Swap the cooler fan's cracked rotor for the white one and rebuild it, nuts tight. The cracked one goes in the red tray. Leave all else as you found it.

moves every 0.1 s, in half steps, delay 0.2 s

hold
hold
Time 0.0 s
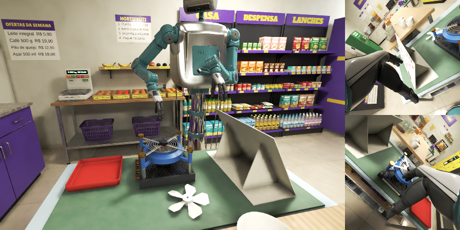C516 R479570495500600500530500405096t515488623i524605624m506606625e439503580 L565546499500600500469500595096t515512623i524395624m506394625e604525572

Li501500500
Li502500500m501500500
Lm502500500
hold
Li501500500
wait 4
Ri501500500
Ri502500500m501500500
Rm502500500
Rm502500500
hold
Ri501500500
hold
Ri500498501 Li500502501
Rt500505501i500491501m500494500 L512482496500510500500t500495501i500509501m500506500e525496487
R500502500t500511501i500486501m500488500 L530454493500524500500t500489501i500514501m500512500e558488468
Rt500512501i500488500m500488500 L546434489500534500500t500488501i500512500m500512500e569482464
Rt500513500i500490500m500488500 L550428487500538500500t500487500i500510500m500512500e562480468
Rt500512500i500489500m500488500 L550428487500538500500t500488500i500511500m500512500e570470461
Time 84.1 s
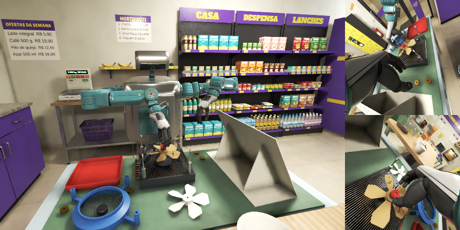C516 R490586436500600500545500411044t515517624i524576625m506577625e405539454 L541573476500600500568500573042t515482624i524425625m507425625e600535551

hold
R500512500t500505500i500495500m500495500
R500524502500498500500
R500530502t500505500i500495500m500495500
R500526500t500504500i500496500m500495500
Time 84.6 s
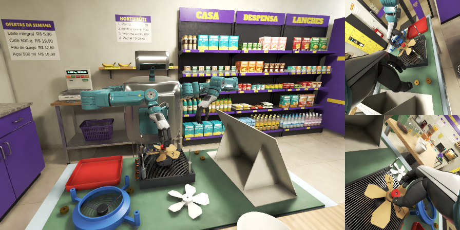C516 R490589436500600500546500411037t515521624i524573625m506573625e404541453 L542573476500600500568500573042t515482624i524425625m507425625e600535551

R502516500t500504500i500496500m500495500
Rt500504500i500496500m500495500
Rt500499500i500496500m500495500
Ri500496500m500495500
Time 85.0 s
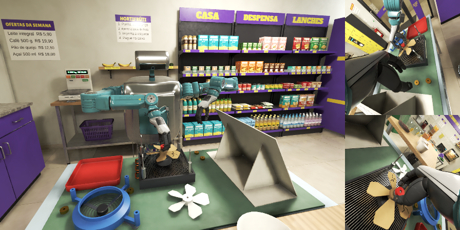C516 R490592437500600500546500411028t515524624i524568625m506567625e405543453 L541573476500600500568500573042t515482624i524425625m507425625e600535551

Ri500496500m500495500
Ri500495500m500495500
Ri500495500m500500499
Ri500495500m500500499
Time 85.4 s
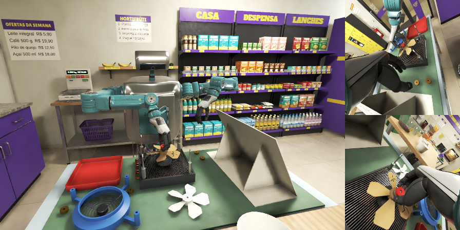C516 R490592437500600500546500411024t515523624i524562625m506562626e405543453 L542573476500600500568500573042t515482624i524425625m507425625e600535551

Rt500502500i500499500m500498499
Rt501516496i499494497m500491497
Rt502528491i498488495m499486494
Rt502527491i498487495m499486494
Rm499486494
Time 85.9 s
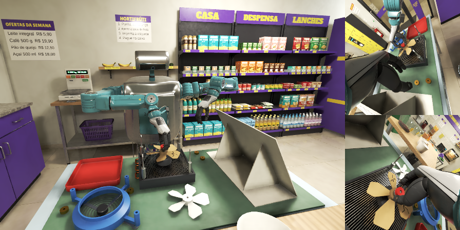C516 R490592437500600500546500411020t515525624i524560625m507561625e405543453 L541573476500600500568500573042t515482624i524425625m507425625e600535551

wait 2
R498500500500462500500
R498500498502422502500
R497500497500406500500t501528491i497487495m499486494e452504506
R498500498500406500500t497531488i496483493m499486493
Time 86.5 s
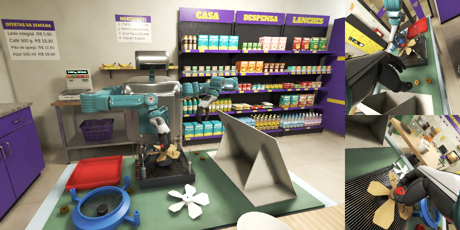C516 R490592436500600500562500421018t518526624i525560625m506560625e399544454 L542573476500600500568500573042t515482624i524425625m507425625e600535551

R498500498500408500500t494533486i496482492m499484492
R498500498500408500500t492533486i496480492
R498500498500406500500t488532486
R498500500500408500500t484530487i498478491
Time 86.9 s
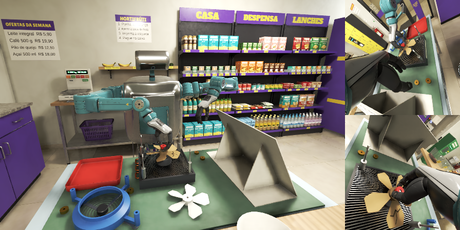C516 R490592437499600500597501478013t528530623i523561625m503556624e396547454 L542573476500600500568500574042t515482624i524425625m507425625e600535551

R498498500502438498500t490531486i499477491m502485492
hold
R498498500500494502500
R498500502500498502500t490534485i491481492m497480490
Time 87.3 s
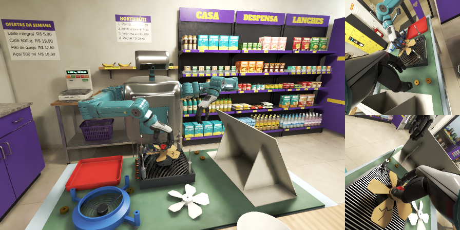C516 R490592437501600500596499529010t531533622i528559625m506557625e402551454 L542573476500600500568500573042t515482624i524425625m507425625e600535551

hold
hold
R496500499
hold
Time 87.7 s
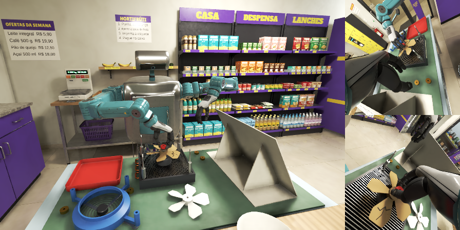C516 R490592437501600500595499530011t531532623i523560626m506556625e402551454 L542573476500600500568500573042t515482624i524425625m507425625e600535551

hold
R496502499t495520493i499487496m499489495
Rt499502500i500499500m500499500
Rt500499500i500501500m500501500
R498500500t499498500i499501500m501501500
R513498495i499501499m500502499
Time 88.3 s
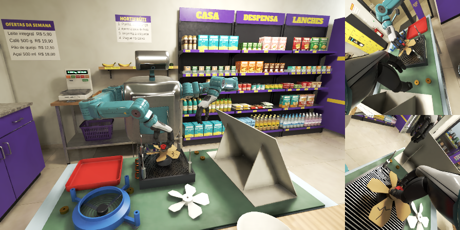C516 R490592436501600500595499530015t533530623i523563627m506558626e402551454 L542573476500600500568500573042t515482624i524425625m507425625e600535551

R531498490t499498500i499501500m500502500
R542496493t493494500i500507499m500511500
R544498503t488497500i501506499
R535498520t478506500e520490500
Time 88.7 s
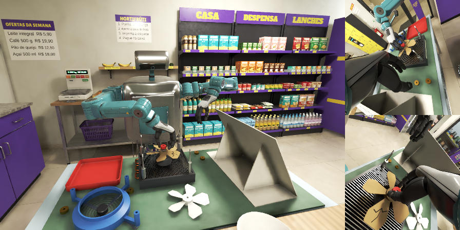C516 R494592436500600500595500530033t538516623i522566626m506562625e408551454 L541573476500600500568500573042t515482624i524425625m507425625e600535551

R524498532t479515501i501501500
R507498534t481524500
R492498529t483531498
R478498510t482532496
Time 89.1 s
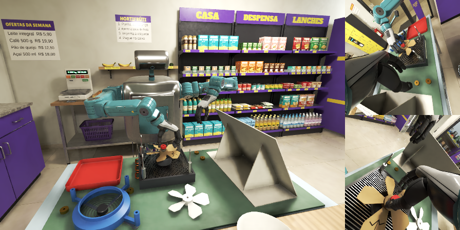C516 R497592441500600500595500530050t524504625i523569625m506569625e408550454 L541573476500600500568500573042t515482624i524425625m507425625e600534551

R473498494t484530494
R477498475t486518495
R488498459
R508498453t485502498
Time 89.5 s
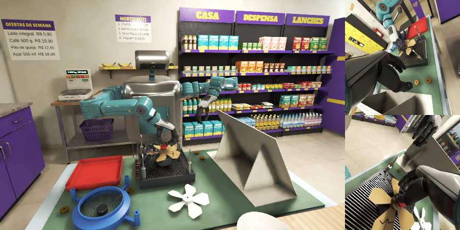C516 R492592442500600501595500530018t517536622i523569625m506569625e403550454 L541573476500600500568500574042t515482624i524425625m507425625e600534551

R525498452t481496499
R535498462t475493500
R540500476t470493500
R532502493t468494499
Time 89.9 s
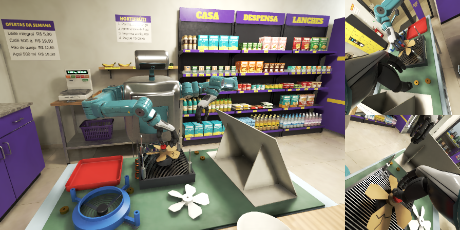C516 R495591439500600502595500530022t531532622i523569625m506569625e408550454 L541573477500600500568500573042t515482624i524425625m507425625e600534551

R520504504t463500497e506492499
R502504511t467503496
R483502511t467508495
R470502498t471509494
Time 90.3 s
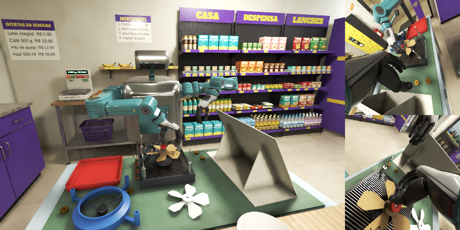C516 R498591443499600501596500529036t521518625i523569625m506569625e408549453 L541573476500600500568500573042t515482624i524425625m507425625e600534551

R467500481t476507495
R473500464t480501496
R484498450t481494498
R500498443t480487499
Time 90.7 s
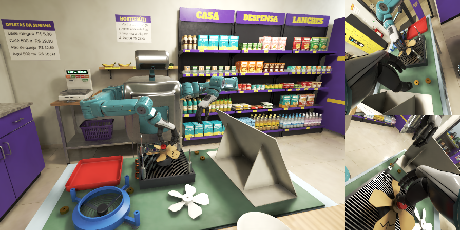C516 R493592444500600501595499530018t513536621i523569625m506569625e403550454 L542573477500600500568500574042t515482624i524425625m507425625e600534551

R516500442t477481501
R529502453t473478501
R533504468t466478500
R525506487t463481499
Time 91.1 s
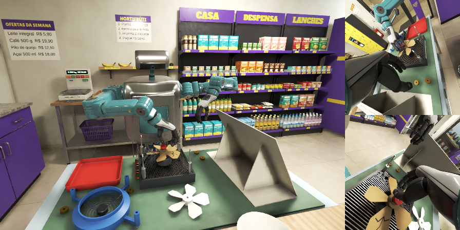C516 R496591440500600502595499530024t529530622i523569625m506569625e408550454 L541573477500600500568500573042t515482624i524425625m507425625e600534551

R512506501t462486497e504492499
R492508507t462493496
R476506505496496499500t463498495
R465506492t469499495
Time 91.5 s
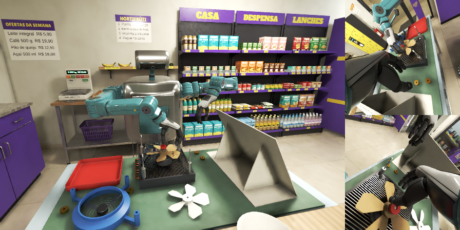C516 R499591444500600501596500528039t519515625i523569625m506569625e409549453 L542573477500600500568500573042t515482624i524425625m507425625e600534551

R460506477t474497495
R466504458t478493496
R479504446t480486498
R497502440t479480499
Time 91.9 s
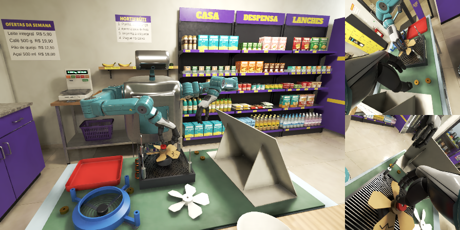C516 R493591444500600501595499530021t512533622i523569625m506569625e403550454 L542573477500600500568500574042t515482624i524425625m507425625e600534551

R511504439t476474499
R523506452t472471500
R528506467t466471499
R521508486t464474498
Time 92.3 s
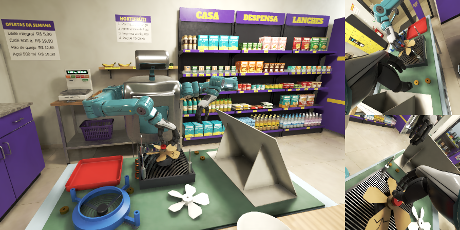C516 R496590440500600502595499530026t529528623i523569625m506569625e408550454 L541573477500600500568500573042t515482624i524425625m507425625e600534551

R510510500t462480496
R491510506t463487495e484496499
R472508504t463493494
R461508492t467496494
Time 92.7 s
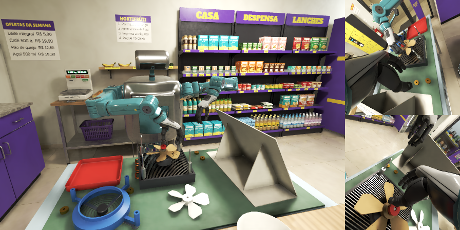C516 R499590444500600501596500528042t520512625i523569625m506569625e409549453 L542573477500600500568500573042t515482624i524425625m507425625e600534551

R456506476t472495494
R464506458t476490495
R475504444t479484497
R493504437t478478498
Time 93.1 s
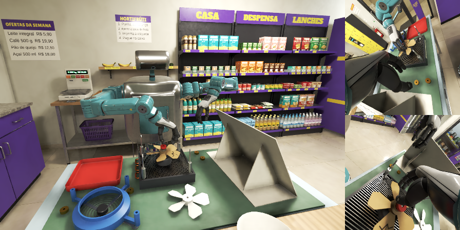C516 R493591444500600501595499530023t512531622i523569625m506569625e403550454 L542573477500600500568500574042t515482624i524425625m507425625e600535551

R511504439t475472499
R523506452t471469499
R528508467t465470498
R520510484t462474497
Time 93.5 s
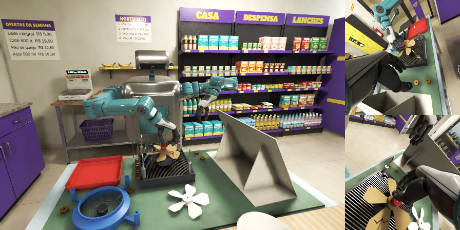C516 R496590440500600502596499530028t529526623i523569625m506569625e408550454 L541573477500600500568500573042t515482624i524425625m507425625e600534551

R509510498e502494500
R489510506t460487495
R472510504t462492494
R461510492t467495494
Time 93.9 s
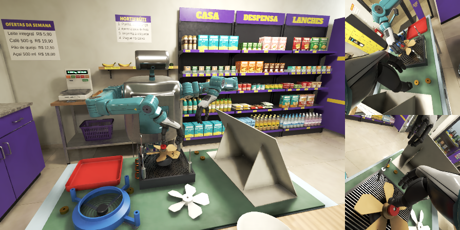C516 R499590444500600501596500528043t519511626i523569625m506569625e409548453 L542573477500600500568500573042t515482624i524425625m507425625e600534551

R456510474t473494494
R462508457t477490495
R475508444t479484496
R493506437t479477497
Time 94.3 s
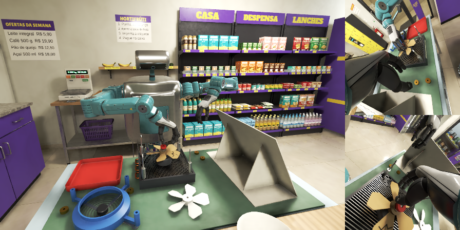C516 R494590444500600501595499530024t512530623i523569625m506569625e403549454 L542573477500600500568500574042t515482624i524425625m507425625e600534551

R509506439t475472498
R520508453t470470498
R527510469t464471497
R521510486t463474497
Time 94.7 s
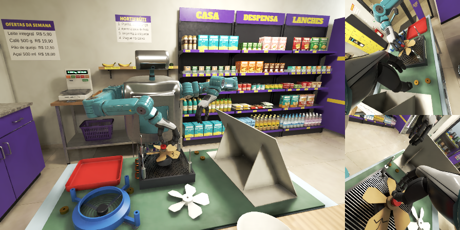C516 R496590440500600502596499529028t529526623i523569625m506569625e408549454 L541573477500600500568500573042t515482624i524425625m507425625e600534551

R508512500t464480496e500496498
R489512506t463488495
R474512507t466494495
R476512497t468498494
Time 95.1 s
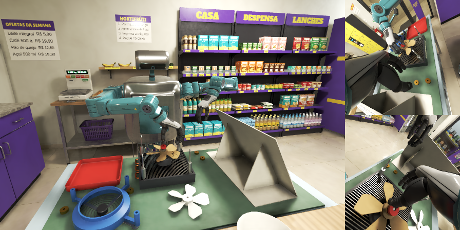C516 R499590444500600501596500528044t520510625i523569625m506569625e409548453 L542573477500600500568500573042t515482624i524425625m507425625e600535550

R486510487t474498495
Rt478497496
Rt480497496
R494508480t481498496
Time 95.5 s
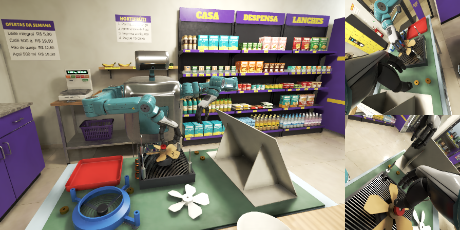C516 R497590446500600501596500529037t510517624i523569625m506569625e406548453 L541573477500600500568500573042t515482624i524425625m507425625e600535551

R482508478t482499497
R469508473t483499497
R468508460t484496498
R478508448t484491499
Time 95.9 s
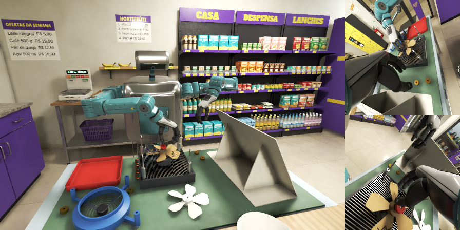C516 R494590445500600500596500529027t511527623i523569625m506569625e404549453 L542573477500600500568500574042t515482624i524425625m507425625e600535551

R496506444t483485500
R514508446t479480501
R526508456t474477501
R531510470t468478500
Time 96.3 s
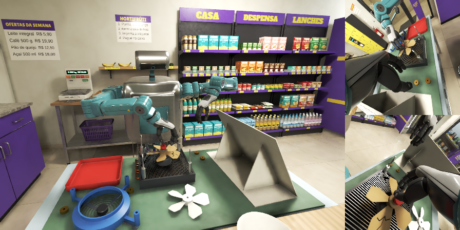C516 R494590440500600502595499530022t527532622i523569625m506569625e406550453 L541573477500600500568500573042t515482624i524425625m507425625e600535551

R525512489t467481499e520494500
R514512503t465487498
R494512509t464493497
R478512510t465499496
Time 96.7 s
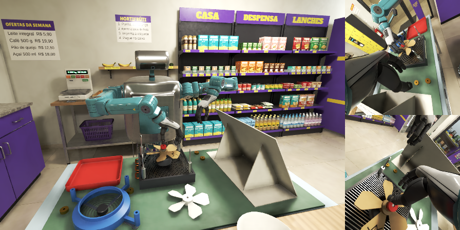C516 R499589442499600501596500528042t526512625i523569625m506569625e410548453 L541573477500600500568500573042t515482624i524425625m507425625e600535551

R464512496t468502495
R459512481t474502495
R465510462t478497496
R476508450t480491497
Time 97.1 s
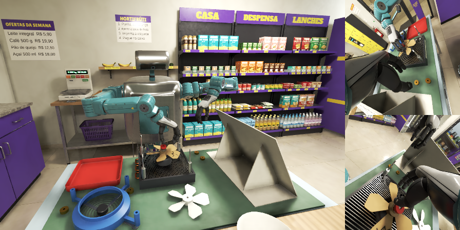C516 R494590445500600500596500529028t511526623i523569625m506569625e404548453 L542573477500600500568500574042t515482624i524425625m507425625e600535551

R480508451t480485499
R479508457t477481500
Rt475479500
R496510489t495494500
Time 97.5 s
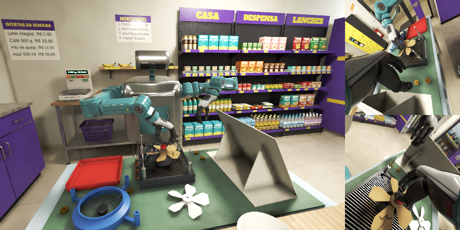C516 R490590438500600500596500529033t505521624i523569625m506569625e402549454 L541573477500600500568500573042t515482624i524425625m507425625e600535551

Rt515506502
Rt518510502
Rt513508501
R500500500t506504500
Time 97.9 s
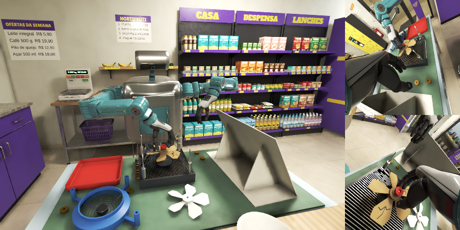C516 R489591437500600500595500530034t509520624i523569625m506569625e402550454 L541573476500600500568500573042t515482624i524425625m507425625e600535551

hold
hold
hold
R519506490
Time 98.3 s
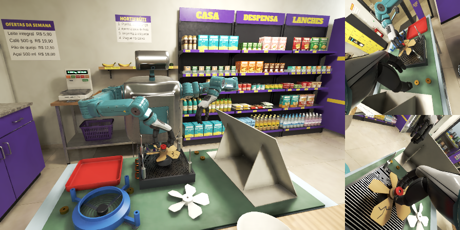C516 R489591437500600500595500530030t514524625i523569625m506569625e402550454 L541573476500600500568500573042t515482624i524425625m507425625e600535551

R538510484
R544508493
R541502509t501504499e535492499
R531500525t502506499
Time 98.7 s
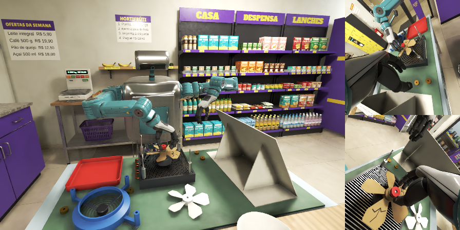C516 R495592435500600500595500530035t513519625i523569625m506569625e409550453 L541573476500600500568500573042t515482624i524425625m507425625e600535551

R516500538t505508499
R495500542
R474502533t509502501
R463502512
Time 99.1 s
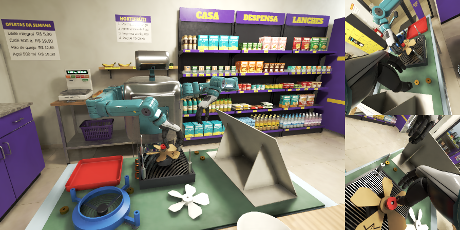C516 R499591441500600500595500530024t513530623i523569625m506569625e410549453 L542573476500600500568500574042t515482624i524425625m507425625e600535551

R460504494502502500500t503496501
R471502475t500494501
R483502464t497493501
R504500462t494493501
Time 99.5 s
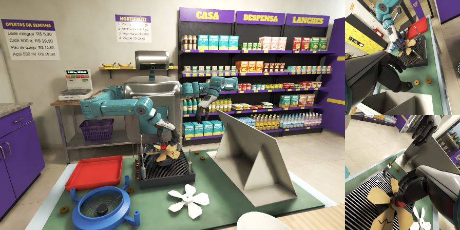C516 R492592441500600500596500529025t522529624i523569625m506569625e403550454 L541573476500600500568500573042t515482624i524425625m507425625e600535551

R522500466t491495501
R536500483t489502500
R540500504t491507499
R531498525t495509498e518492500
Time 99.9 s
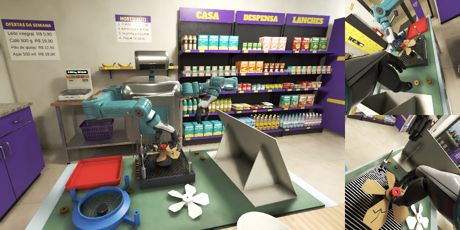C516 R495592435500600501596500529038t516516626i523569625m506569625e408550453 L541573476500600500568500573042t515482624i524425625m507425625e600535551

R517500536t501510498e498490500
R494500538t504506499
R477500532t508503500
R462502514t507498501
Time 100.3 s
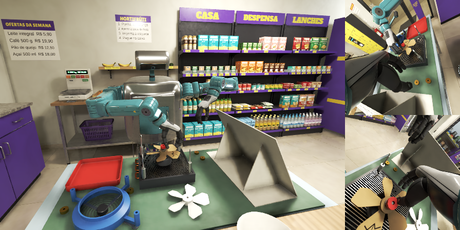C516 R499591441500600500595500530025t509529623i523569625m506569625e409549453 L542573476500600500568500574042t515482624i524425625m507425625e600535551

R459504493t505494502
R469504475t502492502
R482504461t498490502
R503502460t494490502
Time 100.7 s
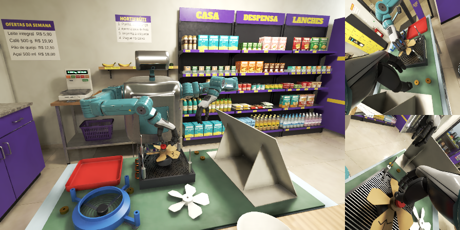C516 R492591441500600500596500530023t521531623i523569625m506569625e403549453 L541573476500600500568500573042t515482624i524425625m507425625e600535551

R524502466t492494501
R536500483t491500500
R540500504t493505499
R529498525t497508499
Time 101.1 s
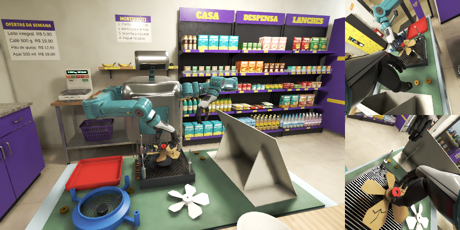C516 R495592435500600501596500529039t515515625i523569625m506569625e409550453 L541573476500600500568500573042t515482624i524425625m507425625e600535551

R515498536t501510499
R496500540t506510500e480492500
R478500536t510507500
R462502516t511500501
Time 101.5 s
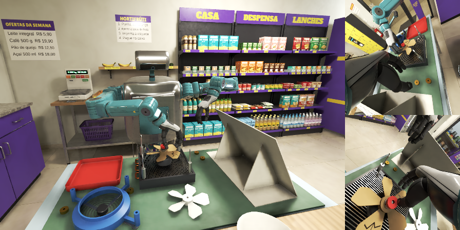C516 R499591440500600500595500530026t506528623i523569625m506569625e410549453 L542573476500600500568500574042t515482624i524425625m507425625e600535551

R459504493t508496501
R469504475t504492502
R483504464t499491502
R503502460t495490502
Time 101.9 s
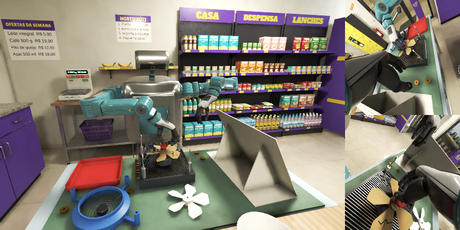C516 R492591441500600500596500530022t522532623i523569625m506569625e403549454 L541573476500600500568500573042t515482624i524425625m507425625e600535551

R522502464t492493501
R537500481t490500500
R540500504t491506499
R531498525t495510498
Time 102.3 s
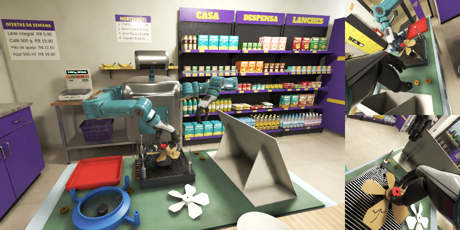C516 R495592435499600501596500529040t517514626i523569625m506569625e409549453 L541573476500600500568500573042t515482624i524425625m507425625e600535551

R516498538t499511498
R496498540t505510499
R476500534t509506500e465494499
R462504514t510500501
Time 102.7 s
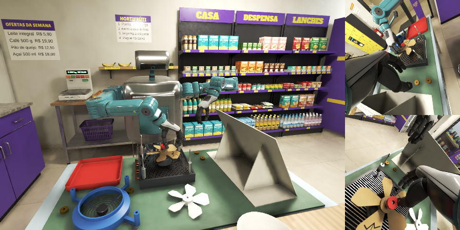C516 R499591441500600500595500530026t507528622i523569625m506569625e410549453 L542573476500600500568500574042t515482624i524425625m507425625e600535551

R458504495t508495502
R469504475t504492502
R482504461t499489502
R503504460t495489502
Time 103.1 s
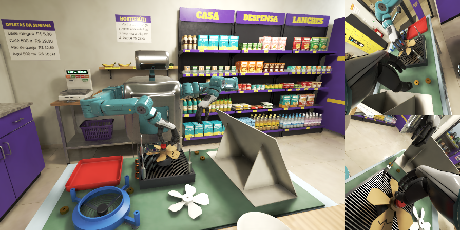C516 R492591441500600500596500530021t522533623i523569625m506569625e403549454 L541573476500600500568500573042t515482624i524425625m507425625e600535551

R522502466t492492501
R536500483t490499500
R540500504t492505499
R531498525t495508499
